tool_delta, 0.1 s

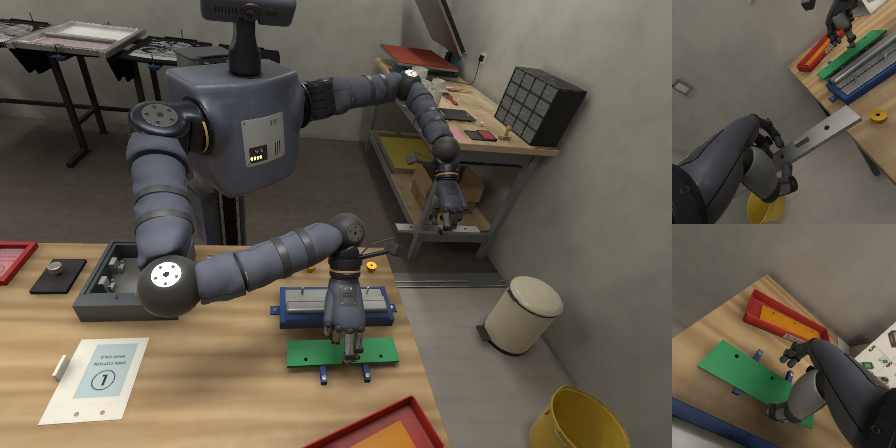R 102 602 396, 0 100 0, 12 0 -99, 66, tips 15 6 125, 24 87 125, 6 88 125, -10 40 66, -21 39 59. L 354 548 717, 2 99 -15, -12 15 98, 13, tips 17 -27 107, 18 -66 107, 7 -45 63, -10 -43 56, -22 -42 51. Base. Camera 670, 8 61 78, 99 -13 0

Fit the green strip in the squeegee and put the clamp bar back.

R500500501500500500500t500500500i500500500m500500500r500500500l500500500 L500500499500500500487t501488495i502511494m500500500r500500500l501501501 B500500500
